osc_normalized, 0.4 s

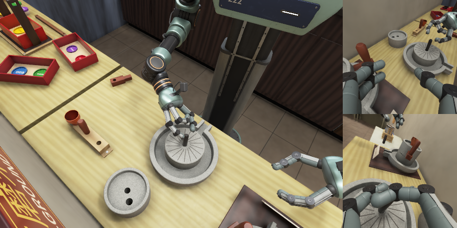R 373 -74 959, 53 78 -33, 80 -34 50, 11, tips 0 -28 140, 12 -22 98, -12 22 146. L 431 193 1012, 29 -81 -50, -94 -34 0, 50, tips 0 34 146, 12 -33 147, -12 -33 147. Base. Camera 691 -1 1491, -54 -22 -81, -42 91 4

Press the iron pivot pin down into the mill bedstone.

[-0.029, 0.015, 0.016, 0.070, 0.161, -0.076, 0.09, 0.000, -0.151, 0.038, 0.000, 0.280, 0.306, 0.000, 0.000, 0.000, 0.000, 0.000, 0.000, 0.000, 0.000, 0.000, 0.21, 0.000, 0.000, 0.000, 0.000, 0.000, 0.000, 0.000, 0.000, 0.000, 0.000, 0.000, 0.000]
